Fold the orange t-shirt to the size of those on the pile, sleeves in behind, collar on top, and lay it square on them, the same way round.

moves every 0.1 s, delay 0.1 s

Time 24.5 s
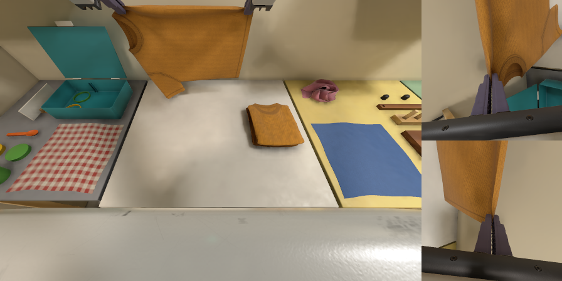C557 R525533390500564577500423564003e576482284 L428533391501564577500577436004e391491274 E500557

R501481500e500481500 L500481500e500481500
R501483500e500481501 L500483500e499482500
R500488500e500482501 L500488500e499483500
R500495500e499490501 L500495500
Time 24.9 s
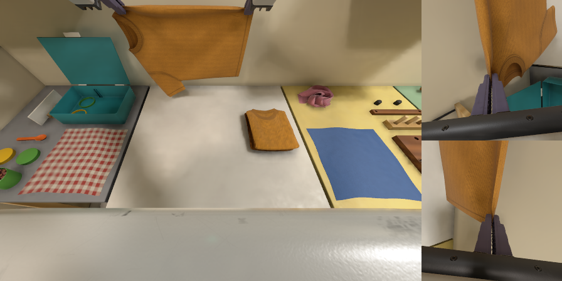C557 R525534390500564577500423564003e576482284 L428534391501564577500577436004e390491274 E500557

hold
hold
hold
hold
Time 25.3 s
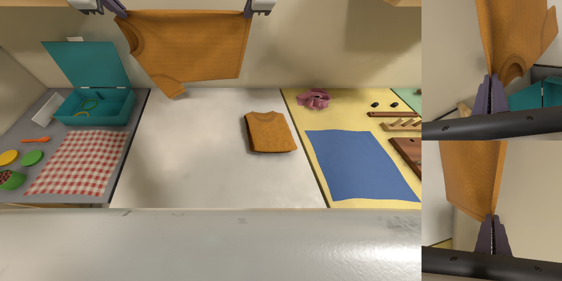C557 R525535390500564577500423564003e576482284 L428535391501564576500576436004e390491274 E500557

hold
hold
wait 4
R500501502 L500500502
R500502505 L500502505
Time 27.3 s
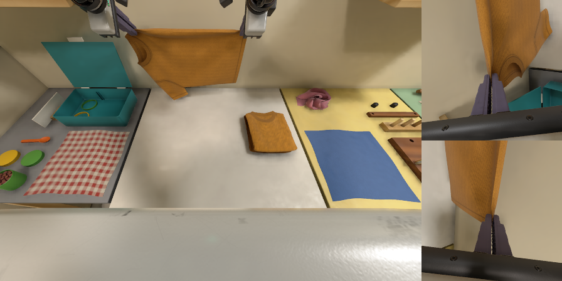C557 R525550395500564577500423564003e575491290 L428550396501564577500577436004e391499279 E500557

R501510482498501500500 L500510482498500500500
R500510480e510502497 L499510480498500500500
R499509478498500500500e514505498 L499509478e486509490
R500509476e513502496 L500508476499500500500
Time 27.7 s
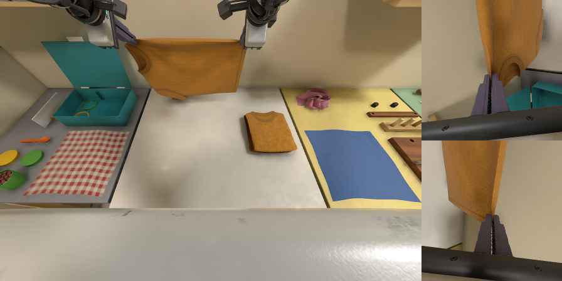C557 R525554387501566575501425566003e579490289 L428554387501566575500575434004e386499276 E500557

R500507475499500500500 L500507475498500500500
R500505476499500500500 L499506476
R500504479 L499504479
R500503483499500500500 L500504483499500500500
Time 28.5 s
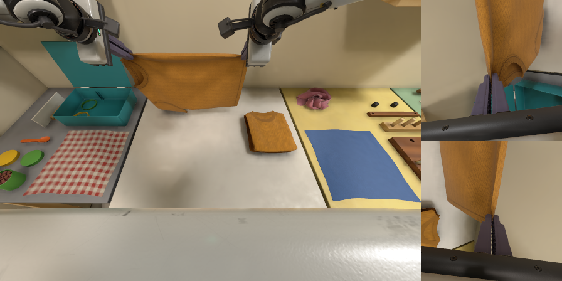C557 R525558371501568573500427568003e586488285 L428558372501568573499573432004e377502267 E500557

hold
hold
hold
hold
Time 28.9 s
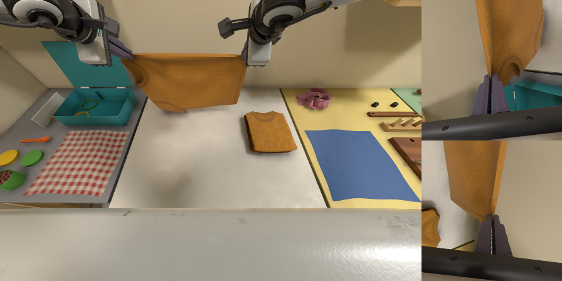C557 R525558371501568573500427568003e586488285 L428558372501568573499573432004e377502267 E500557

hold
hold
hold
hold
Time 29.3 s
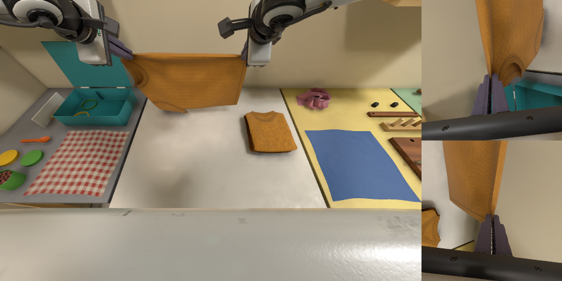C557 R525558371501568573500427568003e586488285 L428558372501568573499573432004e377502267 E500557

hold
hold
hold
hold
hold
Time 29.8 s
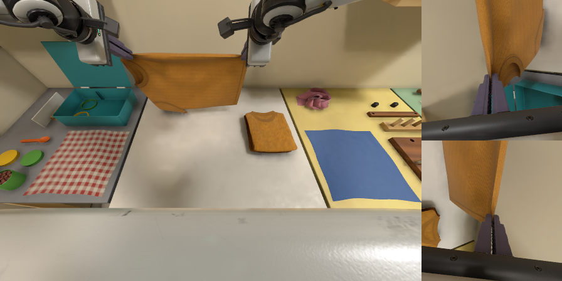C557 R525558371501568573500427568003e586488285 L428558372501568573499573432004e377502267 E500557

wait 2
R500502498 L500502498
R500505495 L500505494499499500500
R500509490499500500500 L499509489
R500513485498500500500 L499513485498500500500
R500517480497500500500 L500517481
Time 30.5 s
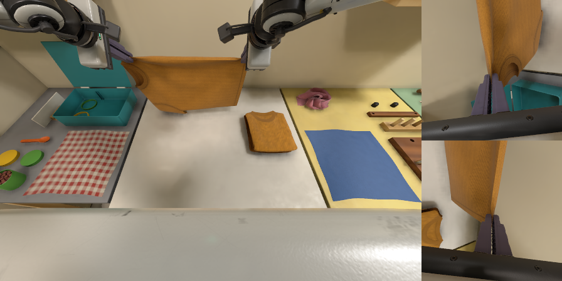C557 R525560369500569573500427569003e586489285 L428560369500569573500573431004e376503266 E500557

R500519478497501500500e502499499 L500519479497500500500
R500519477497501500500 L500519477496500500500e491512493
R500519476497500500500 L499519475496500500500
R500519475496500500500 L500519475497500500500
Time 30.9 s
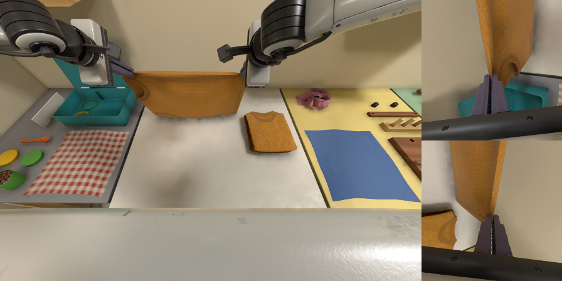C557 R525568360501571570501430571003e587489285 L428568360501572570500570428004e373507263 E500557

R501518474496500500500 L500518475497500500500
R500518474496500500500 L500518474496500500500
R500517474496500500500 L500517474496500500500
R500515476496500500500e499500500 L500515476496500500500
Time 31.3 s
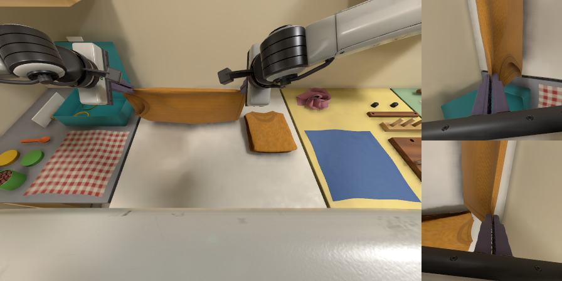C557 R525576348500575566500434575003e589491285 L428576349501575566500566425004e369512259 E500557

R500513479496500500500 L499513479496500500500
R499509485 L499509485
R500505491498500500500 L500506491e497508497
R500502496 L500503496499500501500
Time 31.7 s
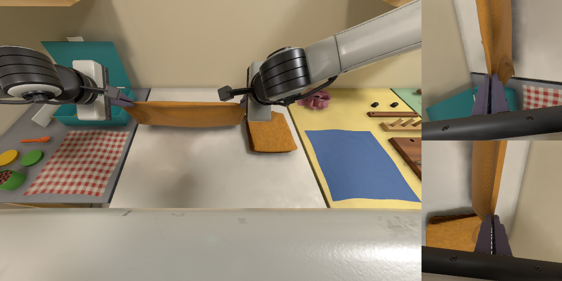C557 R525582339500578562500438578003e589491285 L428582340501578562500562422004e367515255 E500557

hold
R500501500
hold
hold
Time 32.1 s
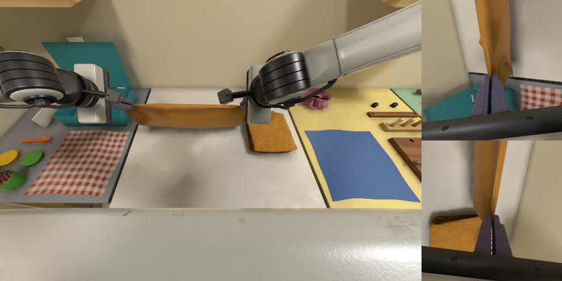C557 R525583338500579561500439579003e589492285 L428583339500579562499562421004e366516255 E500557

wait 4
R500502498 L500502498
R500505495499500500500 L500504495499500500500
R500509490498500500500 L500509490498500500500
R500513486497500500500 L500513486497500500500
R500517482497500500500 L500518482496500500500
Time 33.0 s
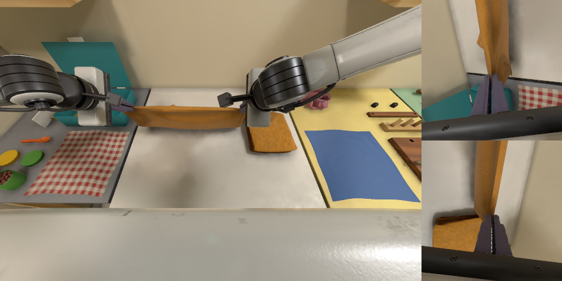C557 R525585336500580560500440580003e588492286 L428585336500580561499561420004e366517254 E500557

R500521478496500500500 L499522478495500500500
R500524476495500500500 L500524476495500500500
R500525475495500500500e493509507 L500525475495500500500e496513493
R500525475495500500500 L500526474495500500500
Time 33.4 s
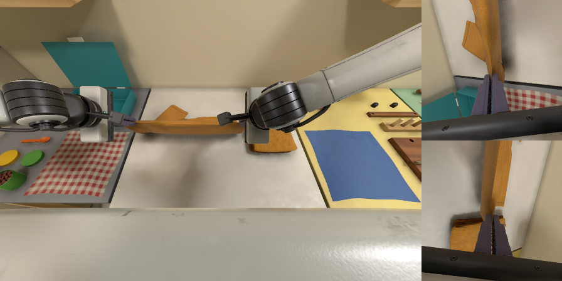C557 R525594326500583556500444583003e588497289 L428594327500583555499555417004e365520252 E500557

R500526474494500500500 L499525474495500500500
R500527473494500500500 L499526474494500500500
R500528473495500500500 L500529473494500500500e497514495
R500529473495500500500 L500529473495500500500e497513495
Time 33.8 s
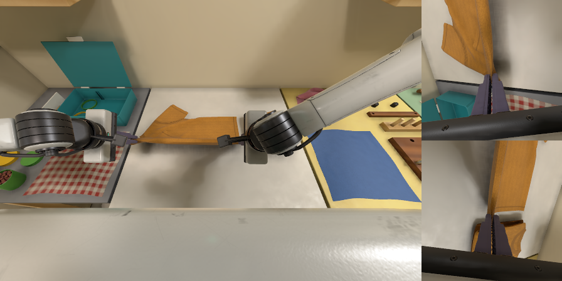C557 R525605315500587549500451587003e585502293 L427605315501587549499549413004e363525249 E500557

R500528473494500500500 L500528473495500500500
R500525474494500500500 L500525474495500500500
R500522476495500500500e490517507 L500522476495500500500e498510496
R500516481496500500500 L500516481495500500500
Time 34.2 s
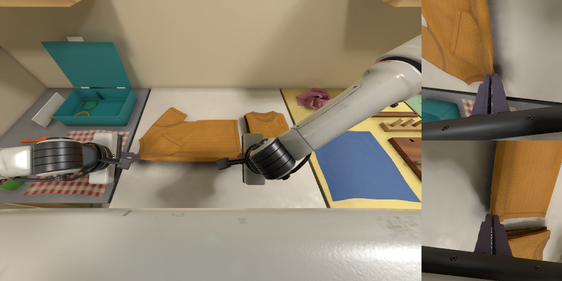C557 R525618303500591542500458591003e581512297 L427618304500591542499542409004e362530247 E500557

R500511486497500500500 L499511486
R500507492498500500500 L499507492498500500500
R500503495e503510500 L500504495
R500501498
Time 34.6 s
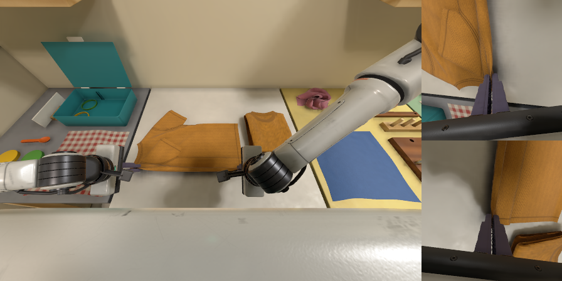C557 R525623297500593538500462593003e579517299 L427623297501592538499538408004e362533246 E500557

hold
R500500500
hold
hold
R500500499498500500514 L500500499498500500513
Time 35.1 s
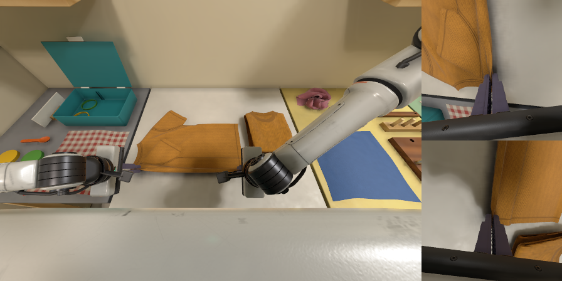C557 R525623296500593538500462593003e580518299 L427623297501593538499538407004e362533246 E500557

R500499499497500500531 L500499498497500500530
R500498499497500500500 L500498499497500500500
R500498498497500500500 L500498499497500500500
R500499499498500500500 L500499499
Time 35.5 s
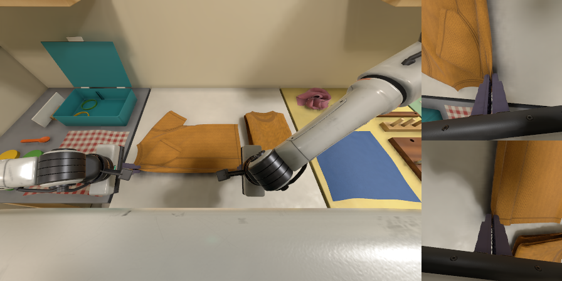C557 R525623295500594535500465594003e581517298 L427623296501594535499535406004e362532246 E500557

L500500500499500500500
hold
hold
hold
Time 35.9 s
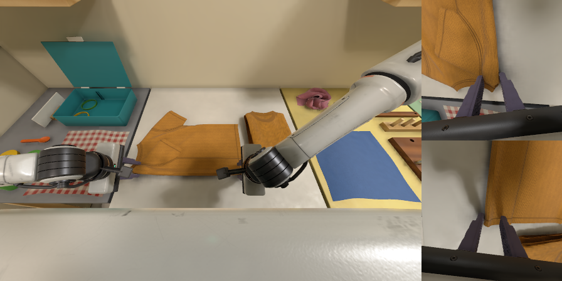C557 R525623295500594533500467594034e581517298 L427623296501595533499533405034e362532247 E500557

hold
R500499499499500500500 L500499499499500500500
R500498499498500500500 L500498498
R500495498497500500500 L500495497497500500500
R500493496496500500500 L500493496496500500500
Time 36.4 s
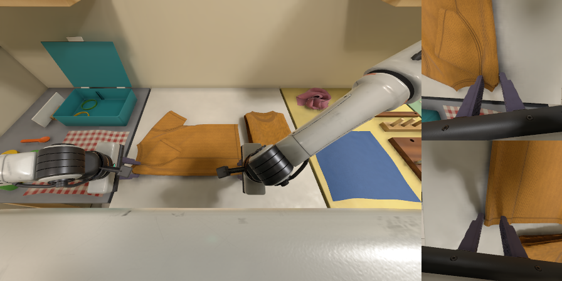C557 R525622295500595531500469595034e582516298 L427622295501595531499531405034e362532247 E500557

R501491495494500500500 L499491496494500501500
R501488495493500500500 L499488495493500501500
R500486496492500500500 L500486495492500500500
R499485495490500500500 L500485495490500500500
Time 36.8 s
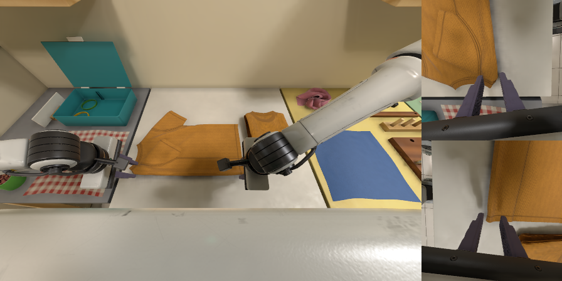C557 R525617293500598522500478598034e585511295 L427617293500598522499522402034e362530247 E500557

R500484497490500500500 L500484498490500500500
R500483500491500500500 L501483502491500500500
R500482508493500500500 L504482511493500500500
R500482515495500500500e505489493 L506483521495500500500
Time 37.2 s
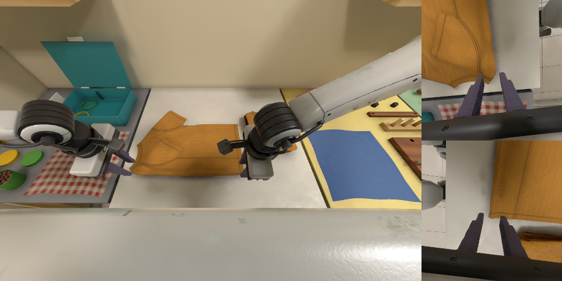C557 R525610292500600508500492600034e589506292 L428610293500600508499508400034e363527250 E500557

R500485522496500500500 L507485530495500500500
R500488525496500500500 L508487535496500500500
R501492526497500500500 L509492537497500500500
R501497526498500500500 L509497535
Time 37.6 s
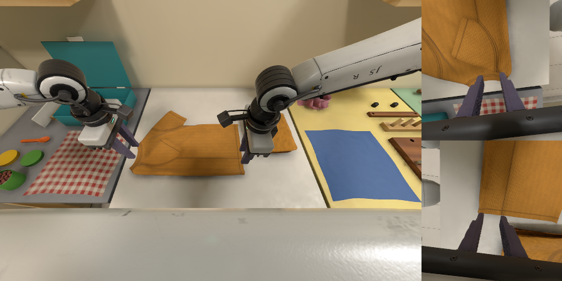C557 R525603302500600501500499600034e591503290 L431603307501600501499501400034e369523262 E500557

R500500526 L509500535
R500501526 L509501535
R500501527 L509502536e520496523
R500502528 L509502537e522496523
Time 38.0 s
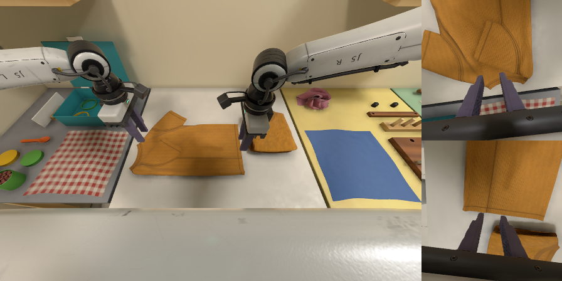C557 R525603314500600500500500600034e590506291 L435603323500600500499500400034e377522274 E500557

R500504528 L509503538e523502523
R500505529 L510505539
R500507530 L510507540
R501509531 L510508541
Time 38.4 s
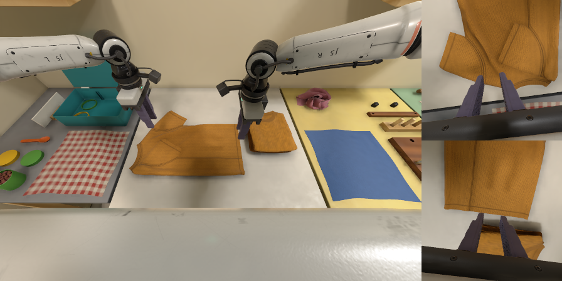C557 R525605327500600500500500600034e587509294 L439605340500600499499499400034e388522285 E500557

R500510530 L510510540
R500511528 L510511538
R500511525 L508511534
R500510522 L507511529
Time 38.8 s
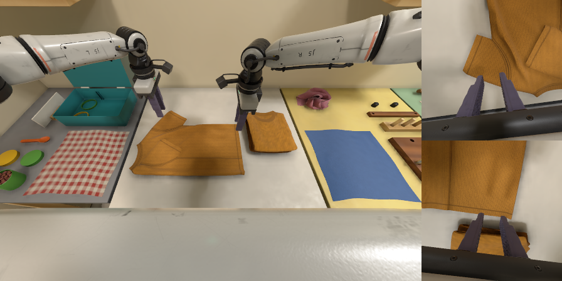C557 R525610340500600499500501600034e582515297 L444609357501600499499499400034e402527294 E500557

R500509518 L506510523
R500508514 L504508518
R500506509 L502506513
R500503506e494500502 L501504508
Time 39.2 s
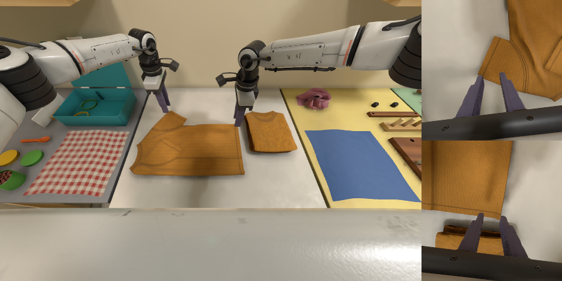C557 R525614347500600500500500600034e577520300 L446613367501600500499500400034e414532299 E500557

R500501503 L501502503
hold
hold
hold
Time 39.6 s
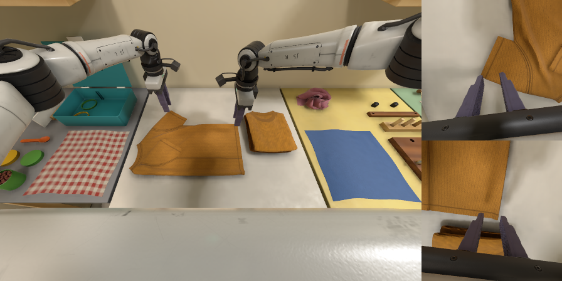C557 R525614348500600500500500600034e576520300 L447614368500600500499500400034e417533300 E500557

R500506498 L500506501
R500513496 L500513500
R500517495 L500517499
R500517496 L499517500
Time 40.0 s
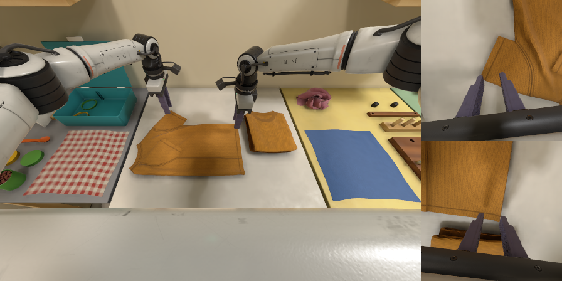C557 R525618347500600500500500600034e576521300 L447618368501600500499500400034e418534300 E500557

R500515498 L499515500
R500513499 L500512500
R500510500 L500510500
R500507500 L500508500
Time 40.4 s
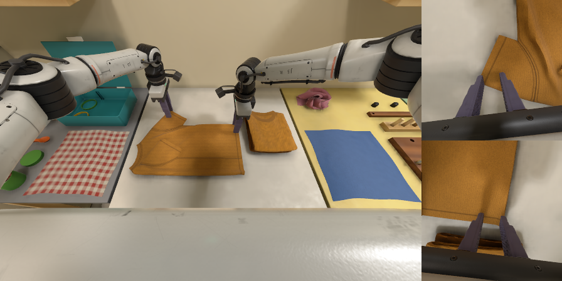C557 R525624346500600500500500600034e576525301 L447624368501600500499500400034e419538300 E500557

R500505500 L500505500
R500504500 L500504500
R500503500 L500503500
R500503500 L500502500
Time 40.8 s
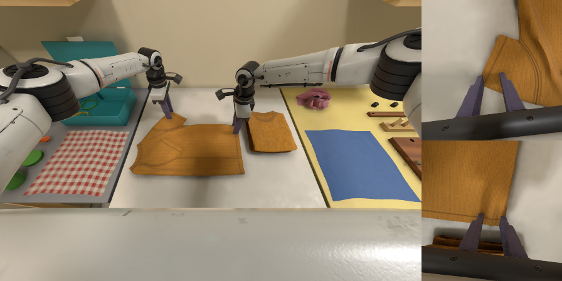C557 R525626346500600500500500600034e575526301 L447626368500600501499501400034e420539300 E500557

L500503500
hold
L500502500
hold
R500503500500500500495 L500502500499500500496
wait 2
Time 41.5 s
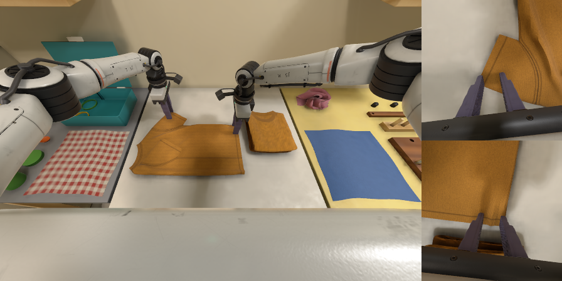C557 R525626346500600500500500600034e575526301 L447626368500600500499500400034e420540300 E500557

hold
hold
hold
R500503500500500500494 L500502500500500500494
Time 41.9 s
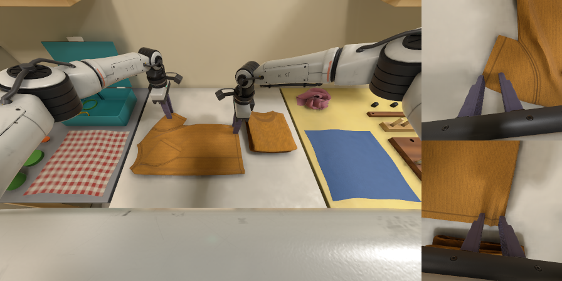C557 R525626346500600500500500600029e575526301 L447626368500600500499500400030e421540300 E500557

R500503501
hold
L500502501
R500503500500500500495 L500502501500500500495
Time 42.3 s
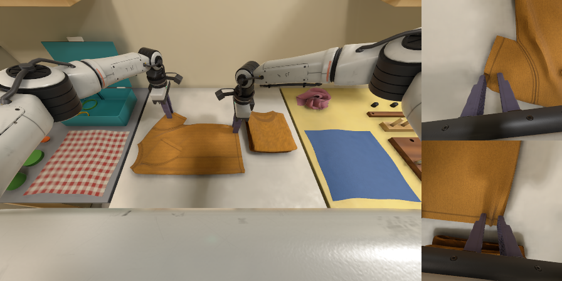C557 R525626346500600500501500600024e575526301 L447626368500600500499500400024e420540300 E500557

hold
hold
R500503501500500500495 L500502500500500500494
hold
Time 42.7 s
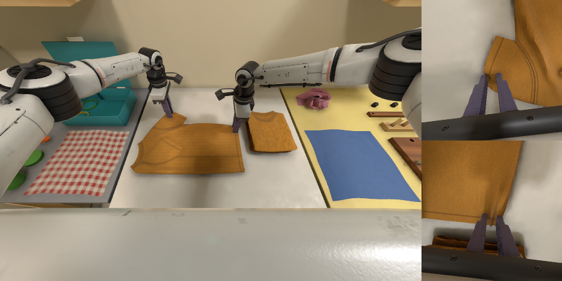C557 R525626346500600500501500600015e575526301 L447626368500600500499500400014e421540300 E500557

hold
R500503500500500500495 L499502501500500500496
hold
hold
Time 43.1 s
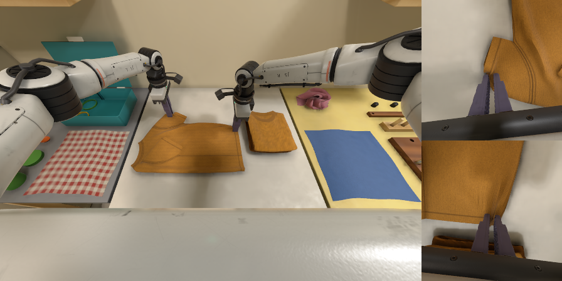C557 R525626347500600500501500600010e575526301 L447626369500600500499500400009e420540300 E500557

R500503500500500500497 L500502500500500500497
hold
R501503501500500500503 L499502501500500500505
R501503501500500500495 L499502501499500500495
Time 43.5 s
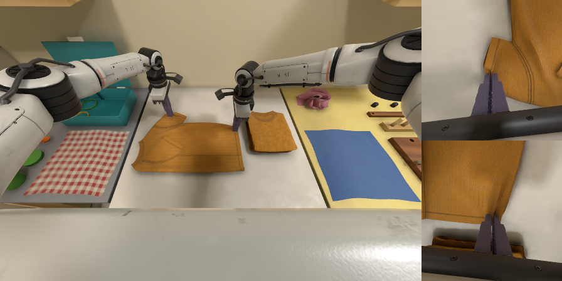C557 R525626347500600500501500600004e575526301 L447626369500600501499501400003e420540300 E500557

hold
hold
hold
hold
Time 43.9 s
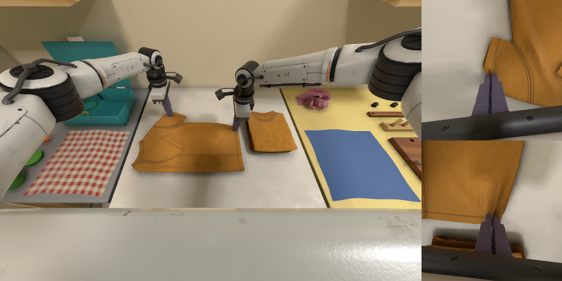C557 R525626347500600501501499600002e575526301 L447626369501600500499500400002e421540301 E500557

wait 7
R500502500 L500501500
L500500500501500500500
R500500500501500500500 L500496500
R500498500502500500500 L500493499501500500500
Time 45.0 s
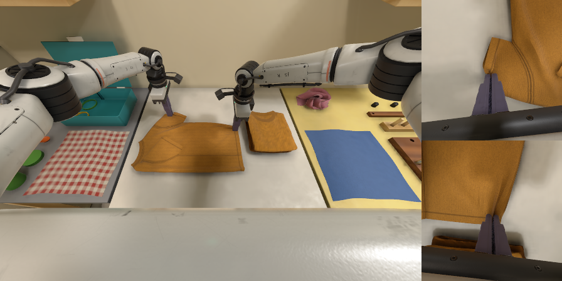C557 R525626347500600501501499600002e575526301 L447626368500600501499501400002e420540300 E500557

R501497500503500500500 L500489498502500500500
R500495499504500500500 L500486497503500500500
R500493499504500500500 L499484495503500500500
R500492498505500500500 L499483493503500500500
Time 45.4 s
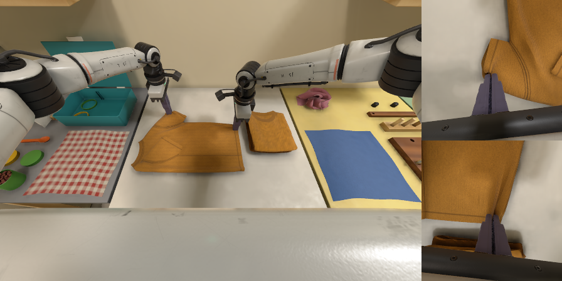C557 R525624346500600506501494600002e577524300 L447621367500600504499504400002e415536299 E500557

R500492498506500500500 L500482491504500500500
R500493497506500500500e504494499 L500481488505500500500e478481491
R500493497506500500500e504487497 L500480485505499500500
R500492495507500500500e505484496 L500479482505500499500
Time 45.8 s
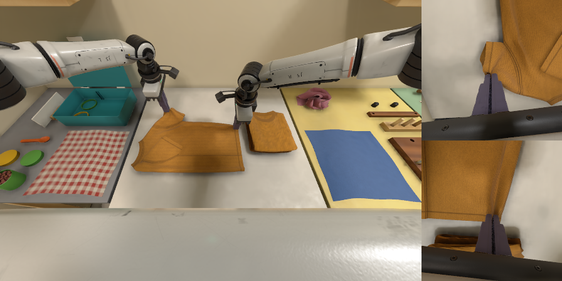C557 R525621345500599515501485599002e580520299 L446612363500599512499512401002e405529296 E500557

R500492494508500500500e507489496 L500480478505500499500
R500494494508500500500e508494496 L500482474505500500500
R500496493507500499500e507497497 L500486473506500500500
R500496493507500499500e508499497 L500490473506500500500
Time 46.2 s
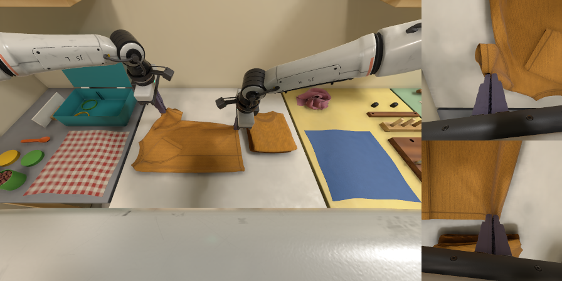C557 R525618343500596527501473596002e583515297 L446604352500598521499521402002e394522289 E500557

R500497492508500500500e508501497 L500493472505500500500
R500499492508500500500e509502497 L500496472505500500500
R501499492508500500500e507505498 L500498471506500500500
R500499491508500500500e505507499 L500499471506500500500
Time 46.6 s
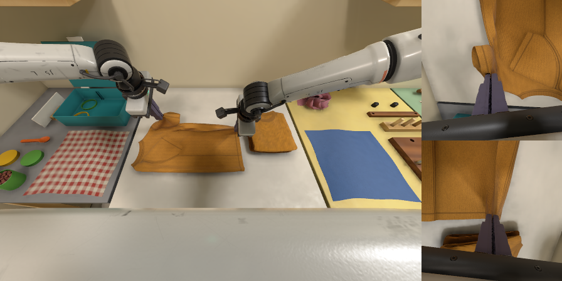C557 R525617339500593538500462593002e586515296 L446601340500595530500530405002e385519282 E500557

R500499491509500500500 L499501473506500500500
R500500492509500500500 L499504475506500500500
R500503493508500500500 L500509476506500500500
R500504493508500499500 L500513477506500500500
